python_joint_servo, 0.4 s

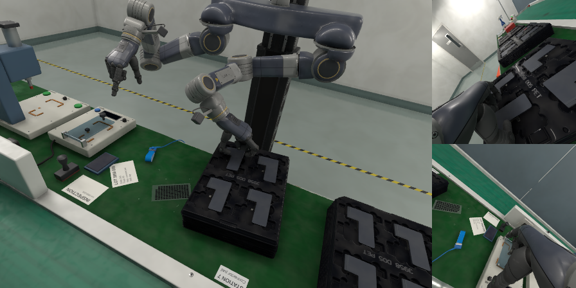R joints 75 70 -49 114 67 -101 20, 429 -349 207, 1 0 -100, 100 0 1, 72, tips 15 -12 123, 15 106 124, 6 44 74, -10 40 66, -22 39 59. L joints -80 76 82 76 -119 -102 97, 408 54 77, -2 13 -99, 15 -98 -13, 29, tips 16 -16 107, 16 -77 108, 6 -43 74, -10 -40 66, -21 -39 60. Torso joints 447. Camera 992 221 563, -74 -31 -60, -44 89 9
right.servo_j([1.308, 1.217, -0.848, 1.988, 1.172, -1.759, 0.357])
right.gripper.move(0.072)
right.move_thumb(0.015, -0.012, 0.123)
right.move_index(0.015, 0.106, 0.124)
right.move_middle(0.006, 0.044, 0.074)
right.move_ring(-0.010, 0.040, 0.066)
right.move_little(-0.022, 0.039, 0.059)
left.servo_j([-1.389, 1.329, 1.439, 1.331, -2.077, -1.781, 1.690])
left.gripper.move(0.029)
left.move_thumb(0.016, -0.016, 0.107)
left.move_index(0.016, -0.077, 0.108)
left.move_middle(0.006, -0.043, 0.074)
left.move_ring(-0.010, -0.040, 0.066)
left.move_little(-0.021, -0.039, 0.060)
torso.move(0.447)

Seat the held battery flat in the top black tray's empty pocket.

right.move_index(0.016, 0.105, 0.124)
right.move_middle(0.006, 0.043, 0.074)
left.servo_j([-1.385, 1.309, 1.449, 1.320, -2.058, -1.773, 1.705])
left.move_middle(0.006, -0.043, 0.073)
left.move_ring(-0.010, -0.040, 0.065)
left.move_little(-0.021, -0.039, 0.059)
